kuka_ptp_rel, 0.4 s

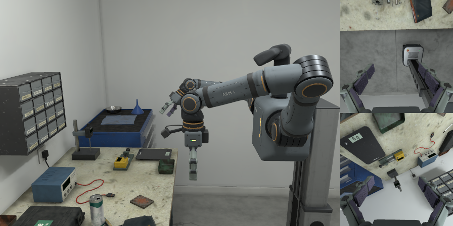R joints 8 90 101 93 -58 35, 566 -455 307, 63 14 -76, 27 88 39, 106. L joints 1 138 117 135 -71 19, 402 336 339, 0 0 -100, 0 -100 0, 106. Torso joints 788. Camera 407 1204 767, 7 -96 -26, -100 -7 -2

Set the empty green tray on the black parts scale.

R: PTP_REL {A1 -7.69, A2 -6.04, A3 -1.33, A4 0.15, A5 9.53, A6 34.95}
L: PTP_REL {A1 -0.38, A2 -0.40, A3 0.34, A4 -0.62, A5 0.45, A6 0.44}
SET_torso({t1 4.3})
